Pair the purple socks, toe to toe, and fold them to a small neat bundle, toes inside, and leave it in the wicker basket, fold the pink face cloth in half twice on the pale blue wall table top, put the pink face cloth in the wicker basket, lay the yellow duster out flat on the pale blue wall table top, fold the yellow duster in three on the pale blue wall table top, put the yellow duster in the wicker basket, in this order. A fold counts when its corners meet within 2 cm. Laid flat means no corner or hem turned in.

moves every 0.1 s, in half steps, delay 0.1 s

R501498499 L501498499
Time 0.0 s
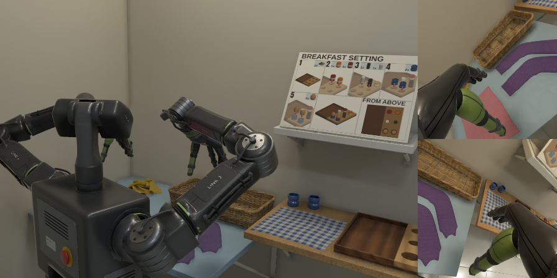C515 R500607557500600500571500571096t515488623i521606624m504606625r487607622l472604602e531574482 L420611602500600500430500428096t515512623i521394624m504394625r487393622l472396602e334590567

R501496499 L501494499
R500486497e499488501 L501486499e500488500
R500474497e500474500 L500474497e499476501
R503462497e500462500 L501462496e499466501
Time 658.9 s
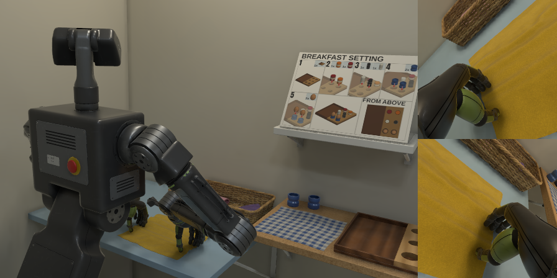C515 R485685577500600500558500581044t515517624i521577625m504576625r487577622l473579609e521634498 L436683613500600501442501419044t516483624i521424625m504424625r488423622l472420609e350617617

Rm500502501
Li500499500
Lt499500500
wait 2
Rt500500501m500503501 L500504497500500500500t499501500
hold
L499506499m500498501
hold
Rm500502501
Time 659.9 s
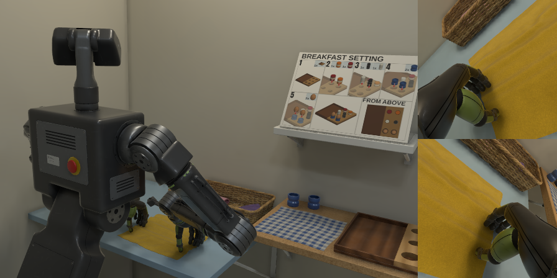C515 R485684577500600500558500581045t515517625i521577625m504577625r487577622l473579609e521634498 L436683613501600501442501419045t515483624i521423625m504423625r488423622l472420609e350617617

Rt500499500
Lm499498501
hold
Rt500506499i500495500m500495500r500495500l500494500 Lt500495500i500504500m500504500r500505500l500504500
R500506497499502501500 L499504499
Rm500495500r500495500l500494500 Li500505500m500505500r500505500l500504500
R500504497t500504500i500496500m500495500r500494500l500495500 Lt500496500i500505500m500504500r500505500l500504500
Ri500496500m500496500l500495500 L497504497500502500500t500496500m500504500r500505500l500505500
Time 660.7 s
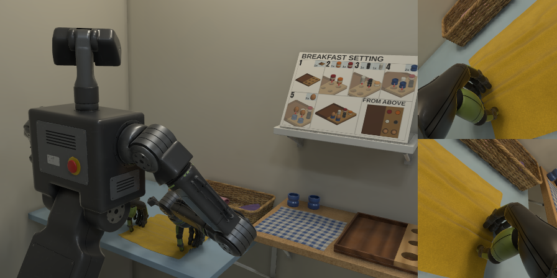C515 R485685577499600500559500581033t515523624i521571625m504571625r487571622l473572609e521634498 L436683613501600501442501419036t515480624i521428625m504429625r488429622l472425609e350617617

Rt500503500i500496500m500496500r500494500l500495500 Lt500496500i500505500m500504500r500505500l500505500
R500506497t500504500i500496500m500496500r500494500l500495500 Lt500496500i500505500m500504500r500505500l500505500
R500504497t500504500i500496500r500494500l500495500 Lt500496500m500504500r500505500l500505500
Rt500504500i500496500m500496501r500494500l500495500 Lt500495500i500505500m500504500r500505500l500505500
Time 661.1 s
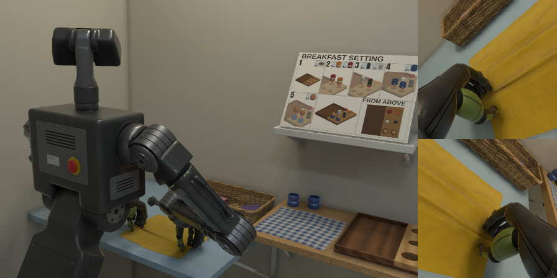C515 R485685577499600500559501581026t515526624i521566625m504566625r487563622l472566609e521634498 L436683613501600501441501419028t515477624i521434625m504434625r488435622l472432609e349617617

Rt500505500i500496500m500496501r500494500l500495500 Lt501500500i500505500m500504500r500505500l500506500
Rt500505500i500496500m500496500r500494500l500496500 Lt500501500i500505500m500504500r500505500l501506500
R500506497t500505500i500496500m500496500r500494500l500495500 Li500505500m500504501r500505500l501506500
Rt500505500i500496500m500496500r500494500l500495500 Li500505500m500504500r500505500l500506500
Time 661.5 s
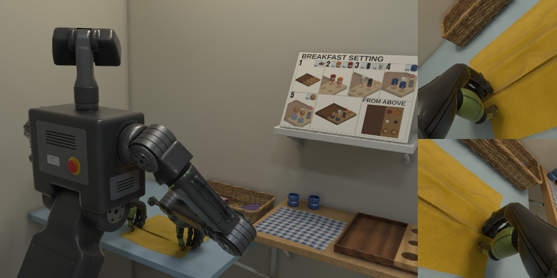C515 R485685577499600500559501581016t515530624i521561625m504561625r487556622l472560609e521634498 L436683613501600501441501419022t515476624i521439625m504439625r488442622l473439609e349617617

R500504497t500505500i500496500m500496500r500494500l500495500 Li500505500m500505500r500505500l500506500
Rt500505500i500496500m500496500r500494500l500495500 Li500505500m500505500r500505500l500506500
Rt500506500i500495500m500496500r500495499l500495500 Li500505500m500504500r500505500l500506500
Rt500506500i500495500m500496501l500495500 L499506499i500505500m500505500r500505500l500506500
